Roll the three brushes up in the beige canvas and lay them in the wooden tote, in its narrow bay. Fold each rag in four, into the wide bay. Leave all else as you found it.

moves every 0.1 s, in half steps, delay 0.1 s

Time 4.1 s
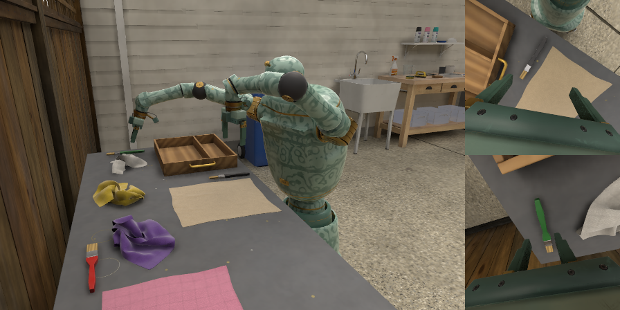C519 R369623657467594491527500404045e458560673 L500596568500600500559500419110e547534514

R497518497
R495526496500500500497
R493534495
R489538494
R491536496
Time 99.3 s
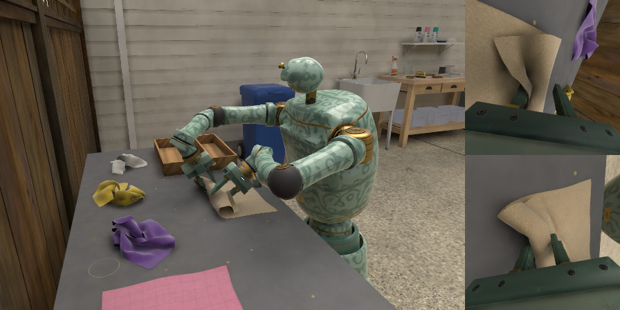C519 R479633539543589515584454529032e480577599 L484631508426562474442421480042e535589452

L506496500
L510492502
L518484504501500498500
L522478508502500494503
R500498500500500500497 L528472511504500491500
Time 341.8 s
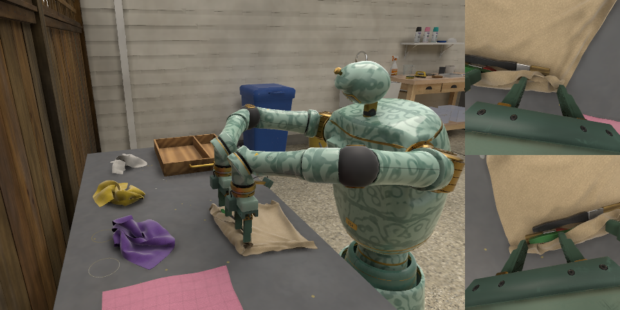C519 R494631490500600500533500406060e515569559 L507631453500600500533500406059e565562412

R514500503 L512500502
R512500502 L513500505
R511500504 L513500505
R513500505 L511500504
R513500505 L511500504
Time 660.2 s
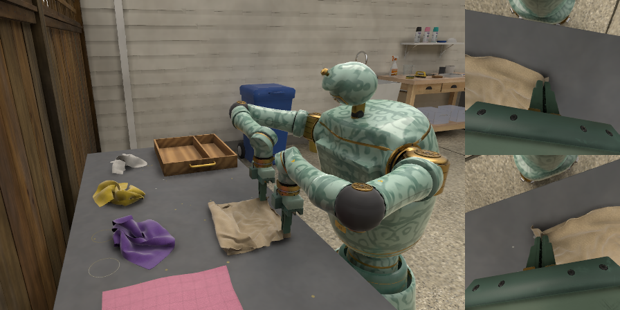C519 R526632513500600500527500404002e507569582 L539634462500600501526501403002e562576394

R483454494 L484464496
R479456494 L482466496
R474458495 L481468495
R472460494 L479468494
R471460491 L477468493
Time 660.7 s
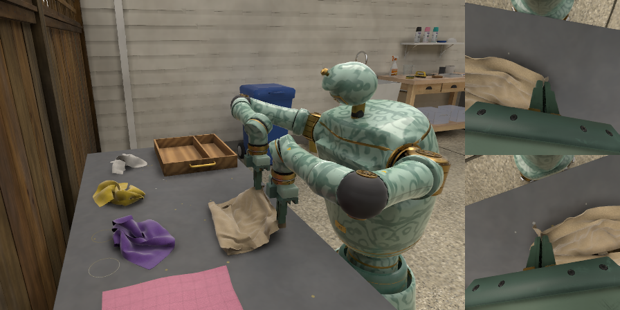C519 R521621511500600499527499404002e509562583 L534625461500600501526501403002e563569394

R471462491 L477470493e498490506
R467464492 L475472493
R465468491 L472476494
R463472490 L469478492
R459478489 L467482492
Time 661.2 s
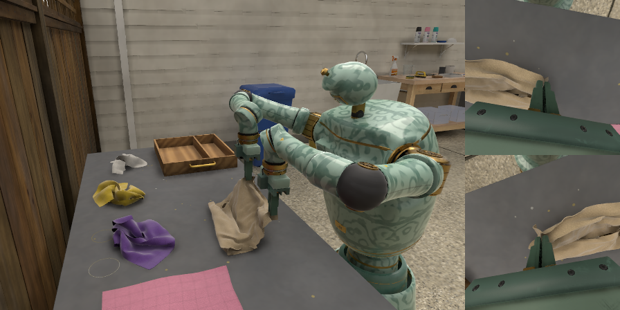C519 R512611509501600499527499404002e509557581 L527617459500600501526501403002e562566395

R456482487 L467484490
R456484486 L466486489
R456486486 L465488491
R456486487e493504478 L465488491
R454490487e493508480 L463490490
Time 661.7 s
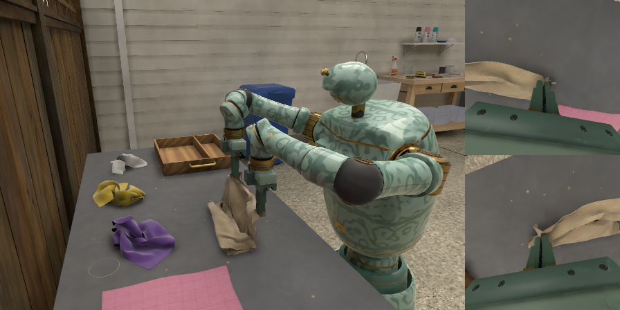C519 R501606505501600500527499404002e509556577 L518613456500600501526501403002e561564398

R454492487e493506478 L463492490
R454498485e492508476 L464498488
R456502486 L464500488
R456510487 L463502490
R456512487 L463504490
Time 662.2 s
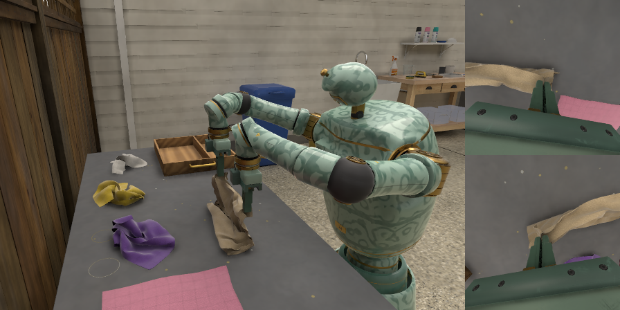C519 R489605501501600500527499404002e507558571 L509612453500600501526501403002e558565401

R459512489 L467506490
R466508489 L472504489
R476506491501502503500 L481502495
R485502494 L488500498
R494500498499500502500
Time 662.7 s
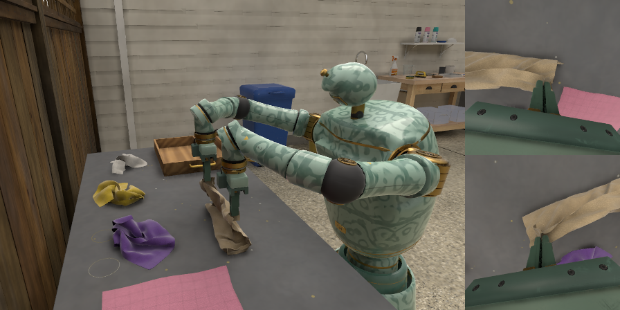C519 R478608497500600500526500403002e505561564 L500613451500600501526501403002e555567405

hold
hold
hold
hold
hold
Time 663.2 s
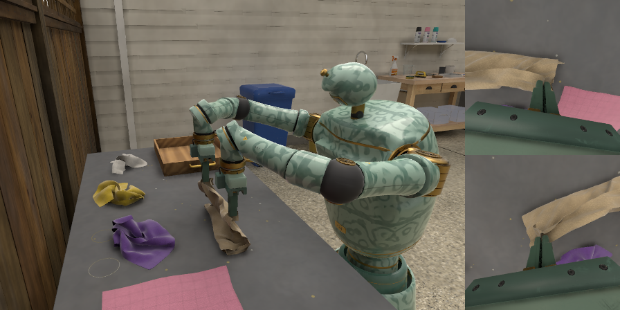C519 R478608497500600500526500404002e505561564 L500613450500600501526501403002e555567405

hold
hold
hold
hold
hold
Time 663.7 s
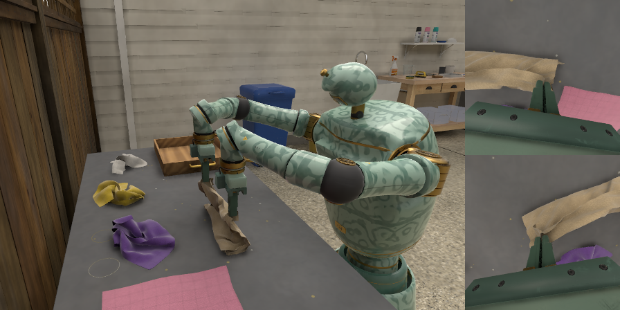C519 R478608497500600500526500404002e505561564 L500613450500600501526501403002e555567405

hold
R497502501 L498502499
R492506499499500502500 L493506497
R486514497 L486512497497500501500
R479520494500500504500 L481516495497500503500
R473526492500500506500 L474522495498500506500
R469528491 L471524491498498506500
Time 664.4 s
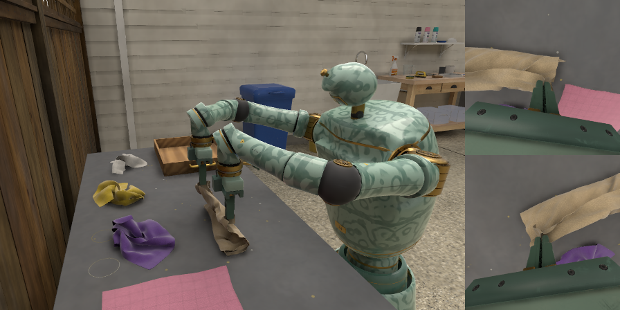C519 R475611497499600500526500404002e505563563 L497616449499600500526500403002e554569406

R469530491498500506500 L471526491498498506500
R471532493498500506500 L473526492498500506500
R475536493498500506500 L475528493498500506500
R479538494498500506500 L479530494498500506500e495532509
R482538496500500506500 L484534496
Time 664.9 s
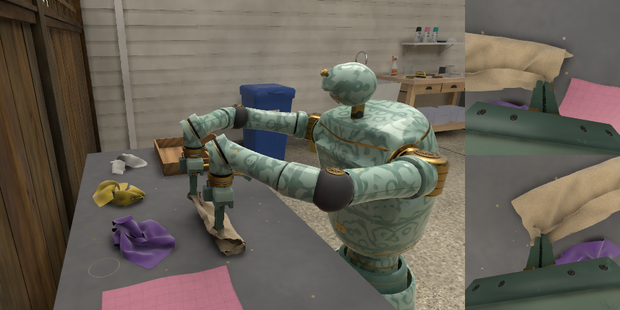C519 R467620494495600498526500404002e503570559 L489623447495600498527499404002e552575409

R484540496 L488532498500500504500
R488538498499500504500 L490530498500500504500
R490534498 L490528498
R496530499 L496524500499500502500
R498528499 L498520499
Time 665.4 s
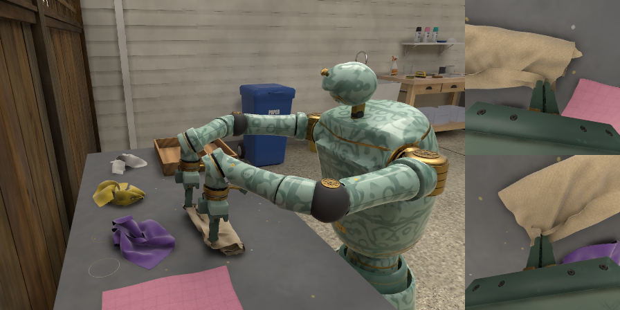C519 R463630493492600498526500404002e503576558 L486632446493600498527500404002e551582410

R500524500 L501518498
R500520500 L500516500
R500512500 L500510500
R500508500 L500506500
hold
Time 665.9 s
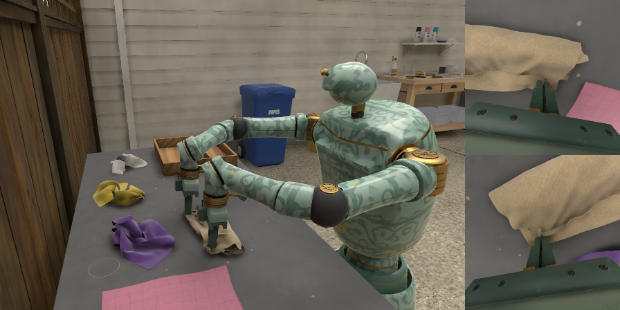C519 R462636493492600497526500404002e503580557 L485637446492600497527500404002e551585410

hold
hold
hold
hold
hold
hold
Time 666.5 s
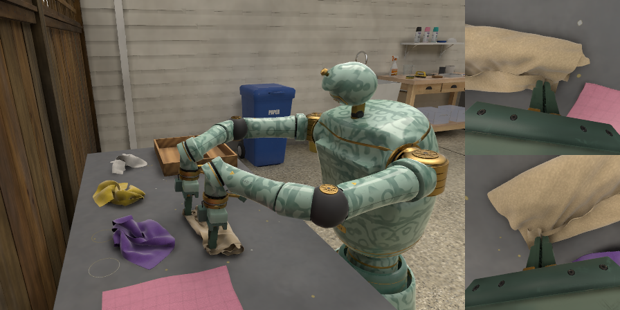C519 R462636493492600497526500404002e503580557 L485637446492600497527500404002e551585410

hold
R501500503500500500510 L503500499500500500510
R500500504500500500511 L503500497500500500511
R500498506 L505500493
R498498510502500501510 L504498491500502500510
R498496512 L505498491
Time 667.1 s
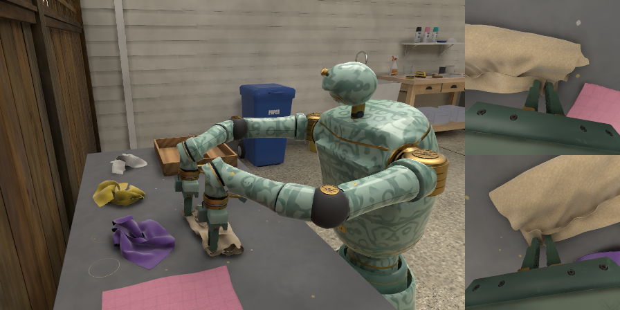C519 R462637494492600497526500404013e503580558 L486637445492600497527500404013e552585409

R498494510500500500507 L505496491500500500507
R499488508 L505488493
R500480504500500500505 L504480495500500500505
R504474501499500502500 L504474500499500502500
R510472497499500502508 L507472505499500502507
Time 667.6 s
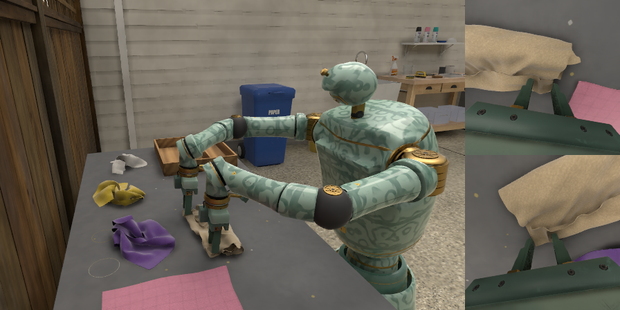C519 R461634496491600498526500404035e503578560 L487634443492600498526500404035e553583407

R519474494499500504500 L510472514499500504500
R527476491499500504507 L512476519500500504508
R532478489500500506500 L512478524500500506500
R533480487500500506507 L512482526497500507507
R533482487498500506500 L514482526497500507500
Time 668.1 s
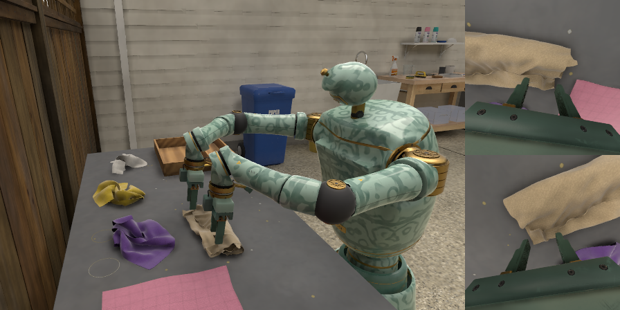C519 R467628494487599497526501404057e503574562 L489628447488599497526500404057e553579406

R530484488498500506503 L512482524498500506503
R525486490 L510486519500500504500
R517490494499500502500 L508492514
R508494497499500502500
hold
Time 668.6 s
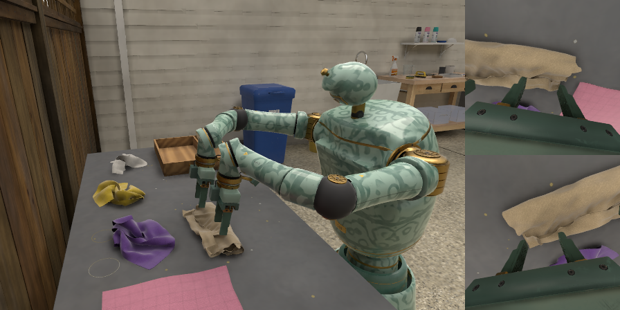C519 R473625491483599496526500403060e503572563 L491625452483599496527500404060e553577406

hold
R500502500501498498500 L498502499
R501508498501498496500 L494506498500498496500
R499516497501496492500 L490514498501496492500
R499520497502494488500 L485520499502494490500
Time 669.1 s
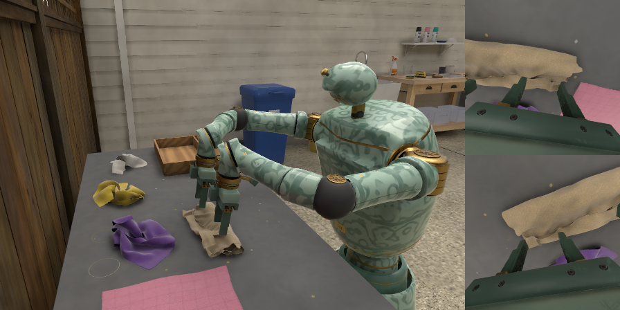C519 R473625491484599496527501404060e503572562 L490626452485599496527500404060e553578407

R498522495502492488500 L482522497504494489500
R498522495502492488500 L482522496504494489500
R499522497504496491500 L486522497503494493500
R498522499502498494500 L490522498
R496520499 L493518497
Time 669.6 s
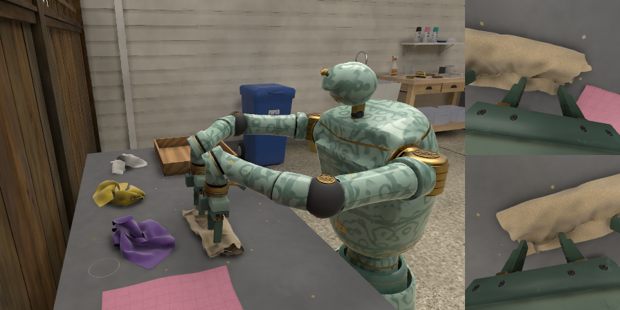C519 R472632490495600498532500405060e503577558 L486632451495600498532500405060e550581414

R496518499 L494516498
R494516498499500502500 L494516500
R493514497 L492514499
R489510496499500504500 L491510496499500504500
R483506494498500506500 L487504495498500506500
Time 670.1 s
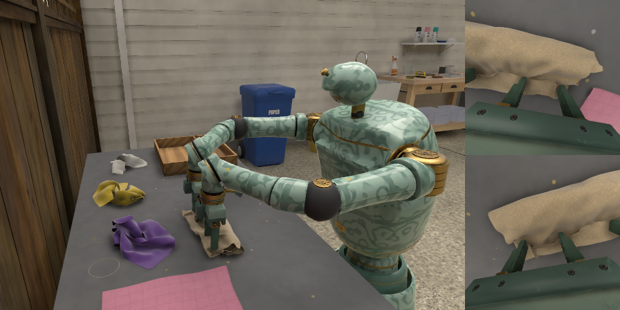C519 R471636489495600498533500405060e503579557 L484637451495600498533500405060e549584415

R479502492497500507500 L483502494497500507500
R475502493498500510500 L479500492496500509500
R471500491498500512500 L475500493496500511500
R469498491496500511500 L471498491496500511500
R469496491496500511500 L469498491498500512500
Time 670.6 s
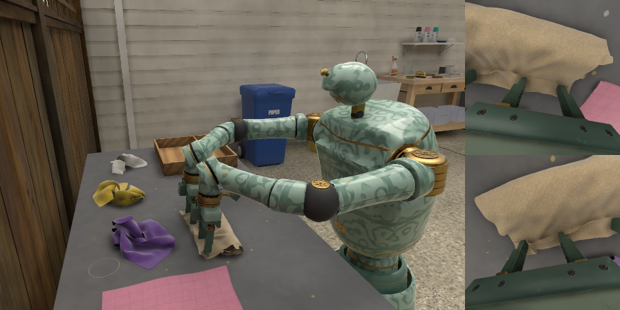C519 R465637487488599496533500405060e503581554 L479638449488599495532499405060e549585417

R469498491496500511500 L469498491498500512500
R470498489495500513500 L470498489496500511500
R469496491495500513500 L471496491496500511500
R473490492498500512500 L475492493496500511500
R479484492499500508500 L479484494498500510500
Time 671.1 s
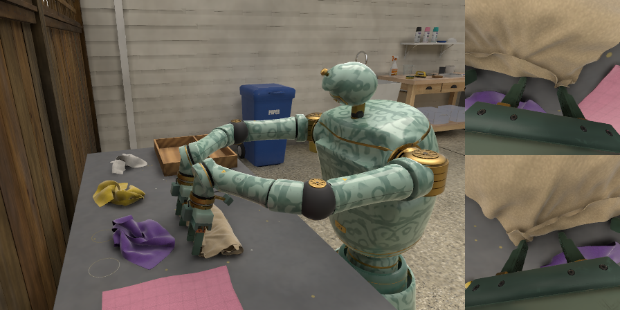C519 R456637484479597492533500406060e503582552 L471637446479597492533499405060e548585419

R485474494498500506500 L485472494
R491466496 L493466497499500504500
R496468499 L496470499
R500478500 L500478500
hold
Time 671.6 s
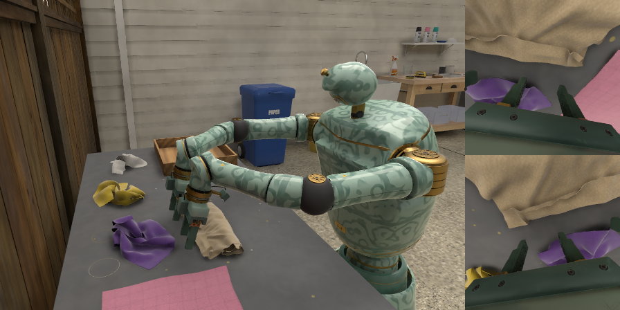C519 R453630483475596491533500406060e503579550 L467631445474596491533500405060e547582420

hold
R502498501
hold
hold
R503496503502496501500 L503496499500504500500
R506494507502490501503 L507494498499508497503
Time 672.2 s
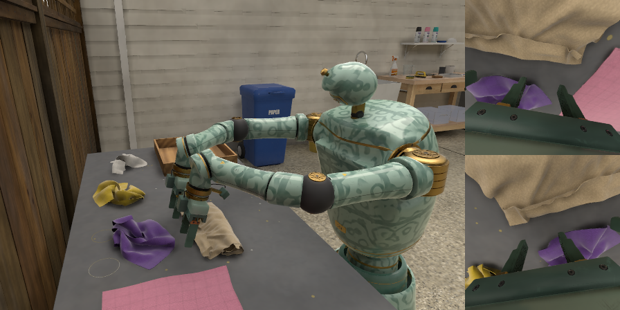C519 R453630483475596491533500406060e503579550 L467630445474596491532500405060e547582420

R509492510503484499500 L512490496498514495500
R512490513506478496504 L517486494496522494503
R515486516508472495500 L522484491497528492500
R518482520510466495503 L524482492497532490503
R519482522510466495500 L524482492495534490500
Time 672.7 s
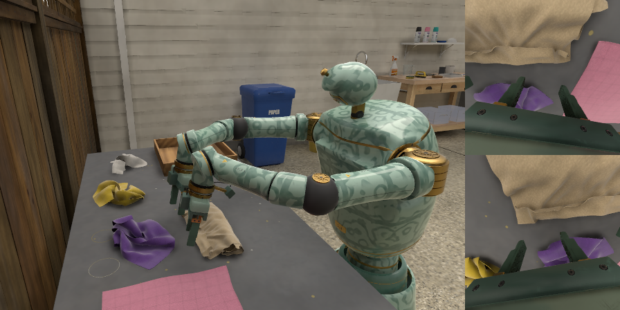C519 R456627487479597492553504416069e503578554 L472627443478597494511496401069e549581416

R519482522508466495503 L526482493495536490503
R518482520508466495500 L527482491495534490500
R517482522510464495500 L528482489495534490503
R520486520508464497500 L526484493495534490500
R520490520508466497504 L526490493497534492500
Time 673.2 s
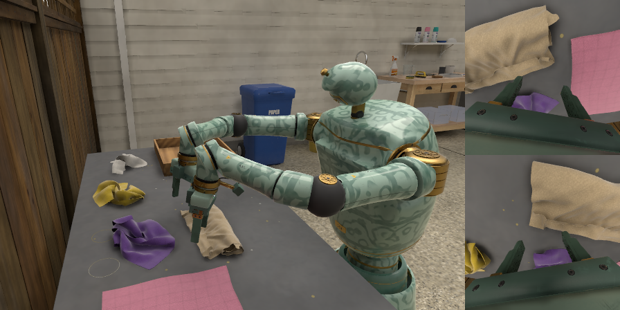C519 R460623492485599494576508435072e503577558 L478623441484599495482493402075e550580413

R520496520506466496500 L527494495498534493500
R521498519506464496500 L529498496498536493500
R521500519506464496500 L529500496498536493500
R521502519504466495500 L529502498498534495503
R521502519504466495500 L529502496498534495500
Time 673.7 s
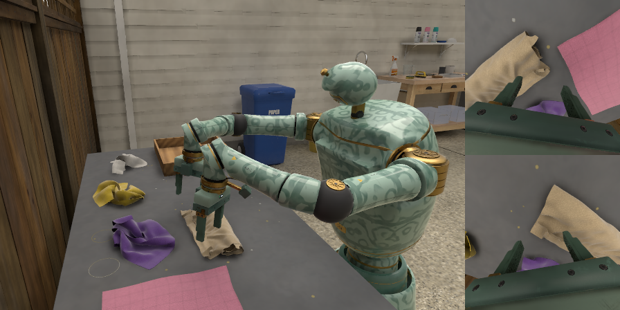C519 R465622497490599495593508463076e503577563 L485622440489599498451493413076e553580408

R521502519504464495503 L529502498498536493500
R521502519504464495500 L529502498500536494500
R521502519503464497500 L530504499500536494500
R521502519503464497500 L531502497498536493500
R520502520506464496500 L529502496498536495503
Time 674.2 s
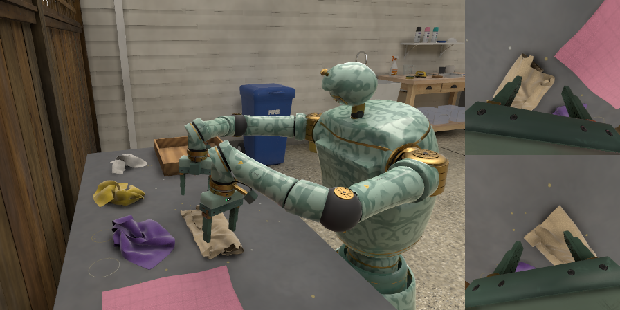C519 R470623502495600496600505495079e503579569 L492624440494600500425496434078e555583403

R523502519506466496500 L529502498500534496500
R521502519503466497503 L529502496500534494500
R519502518503468497500 L527502497498532493500
R516502515503472497500 L522502498498528495500
R511500511503480497500 L515500499499520497500
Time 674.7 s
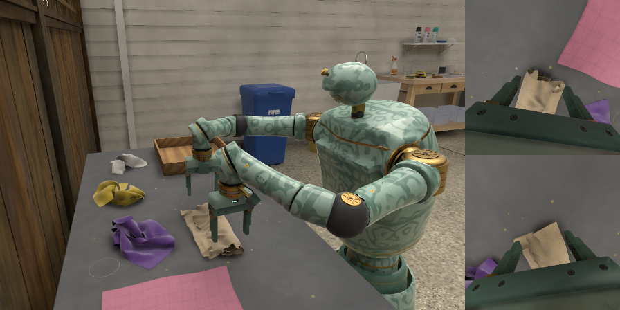C519 R474624507499600498597502526082e504581573 L499624439499600500409499459081e558584399

R508500507501488498500 L511500500501512498500
hold
hold
hold
hold
R503502499 L501500503
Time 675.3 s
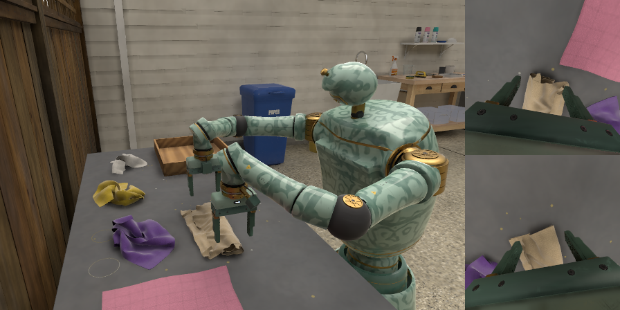C519 R476624508500600499594500533082e504582574 L501625439500600501406500466081e559585398

R504506495502500501497 L500504504
R504512491 L499512508
R505518487501500498497 L498520510500502500496
R506524485501500498500 L498524512
R504526484 L499526515
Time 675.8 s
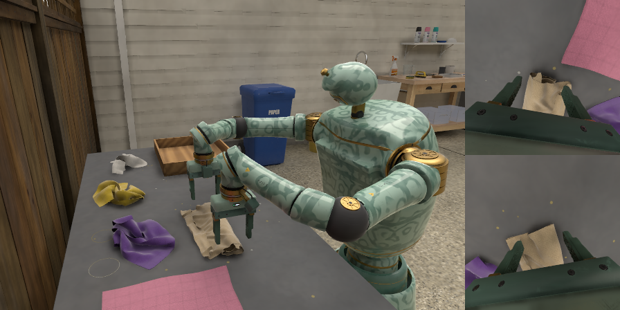C519 R476629505501600500594499533076e504584572 L500629441500600500405500467077e558588400

R502524488 L498524510
R503524493 L499524508
R503522497 L500524504497500501500
R503522499 L501524503
R502520501 L502520501
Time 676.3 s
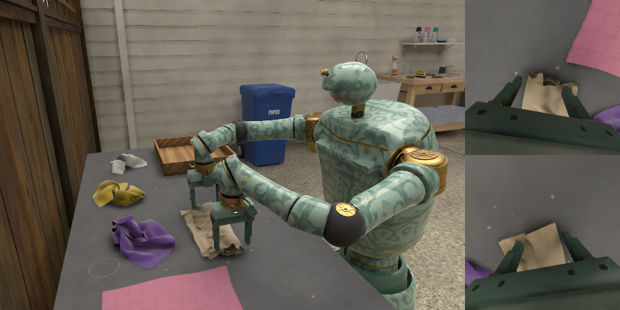C519 R477635504501600500594499533076e504587570 L500635442500600499406500467077e557591401

R502516501 L502516501
R502512501 L502512501
R500506500 L500508500
L500502500
hold
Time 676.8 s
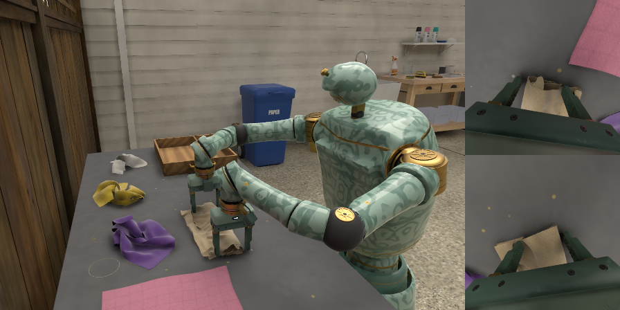C519 R477638504501600500594499533076e504590570 L500639442500600499406500467077e558594402

hold
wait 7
R502500501500500500497 L502498501500500500497
hold
R502498501502500501497 L502500501500500500497
hold
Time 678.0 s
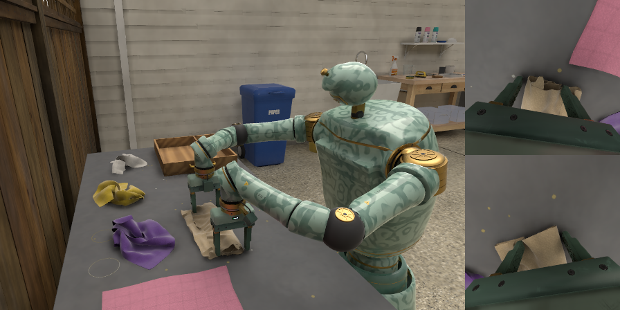C519 R477638504501600500594499533073e504590570 L500638443500600499406500467074e558594402

R503498499500500500497 L502498501500500500497
hold
R502500501500500500497 L500498500500500500497
hold
R502498501500500500497 L502500501502500501497
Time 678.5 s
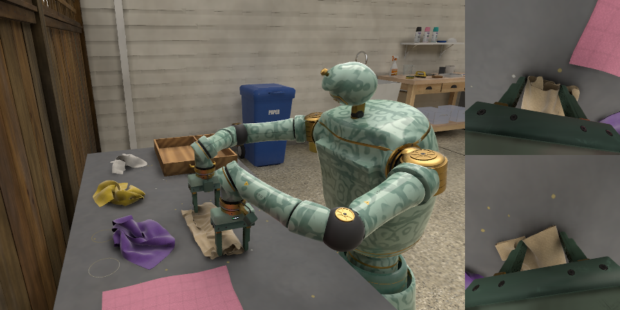C519 R477638503501600501594499533064e504589570 L500638443500600499406500467065e558594402

hold
R502498501499500502497 L502498501500500500497
hold
R502498501500500500500
hold
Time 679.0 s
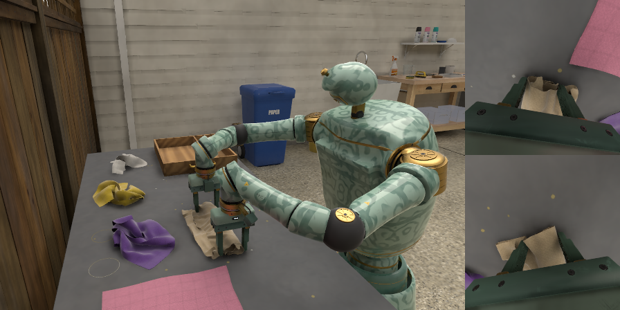C519 R477638504500600501594500533058e504590570 L500638443500600500406500467059e558594402

R502498501500500500497 L502498501500500500497
hold
R502500501500500500497 L502500501500500500497
L500500500
R502498501500500500497 L500498500500500500497
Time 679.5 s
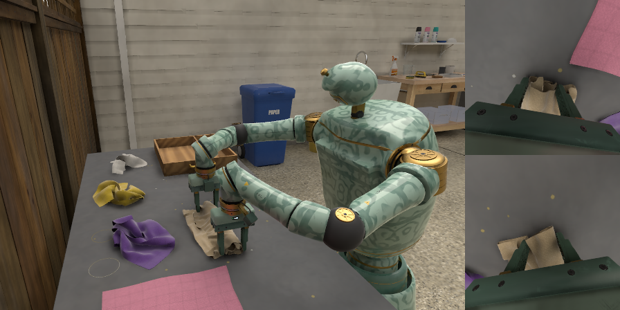C519 R477638504500600501594500533052e504589570 L500638443500600500406500467053e558594402

R502498501
L502498501
hold
R500498500500500500497 L502500501500500500497
R502498501
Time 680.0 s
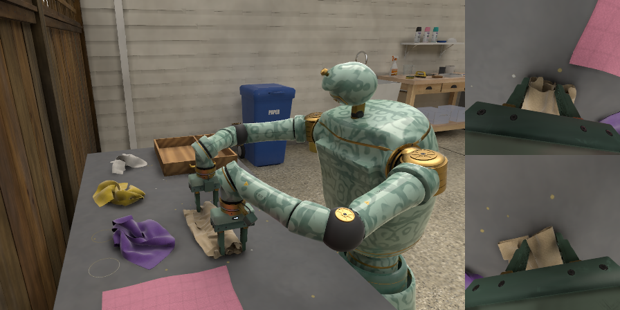C519 R477638504500600501594500533047e504589570 L500638443500600500406500467047e558594402

R502498501500500500497 L502498501500500500497
hold
R502500501500500500497 L500498500499500502497
hold
L502500501500500500500
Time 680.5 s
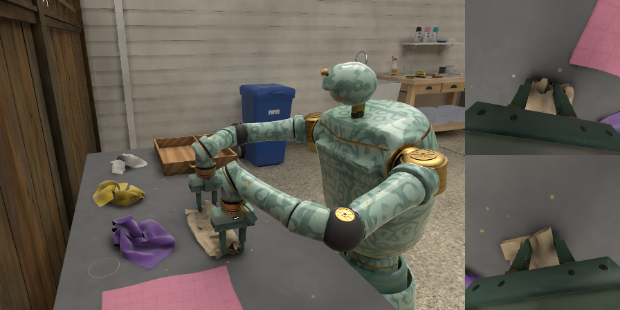C519 R478638504500600501594499533041e504590570 L500638443500600500406500467041e558594402

hold
R502498501500500500497 L502498501500500500497
hold
R502498501500500500497 L502498501500500500497
hold
L500500500500500500497
